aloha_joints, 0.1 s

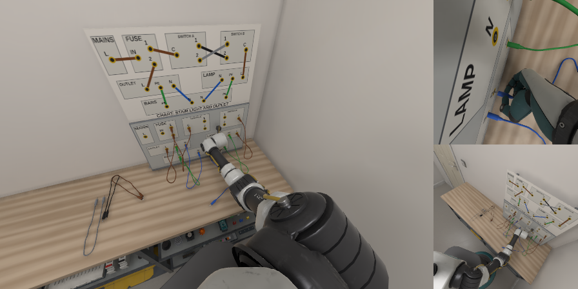R joints 29 22 60 18 -69 121, 579 -438 62, 67 39 -63, -29 -65 -70, 0, tips 17 35 106, 19 55 108, 7 45 63, -11 44 55, -22 42 51. Torso joints 462. Base. Head -41 43. Camera 53 -59 750, 55 -48 -68, -66 -75 0
[0.503, 0.385, 1.047, 0.317, -1.203, 2.119, 0.00, 0.017, 0.035, 0.106, 0.019, 0.055, 0.108, 0.007, 0.045, 0.063, -0.011, 0.044, 0.055, -0.022, 0.042, 0.051, 0.462, 0.000, 0.000, 0.000, -0.716, 0.747]

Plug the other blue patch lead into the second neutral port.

[0.531, 0.380, 1.014, 0.311, -1.193, 2.109, 0.00, 0.021, 0.059, 0.090, 0.024, 0.033, 0.089, 0.007, 0.045, 0.063, -0.010, 0.043, 0.056, -0.022, 0.041, 0.051, 0.462, 0.000, 0.000, 0.000, -0.718, 0.747]
